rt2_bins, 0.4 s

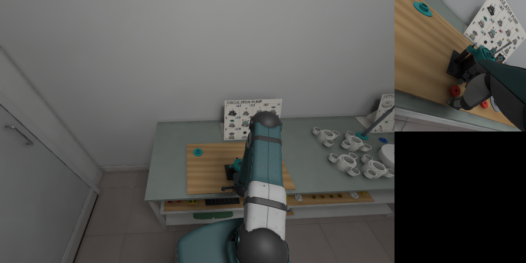R 416 -142 791, 0 0 -100, 91 -41 0, 25, tips 16 19 125, 15 74 125, 6 44 75. Camera 19 158 1739, 67 -12 -73, -18 -98 0

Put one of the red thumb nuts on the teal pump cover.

0 128 128 124 128 128 128 187 128 128 128 128 128 128 128 128 128
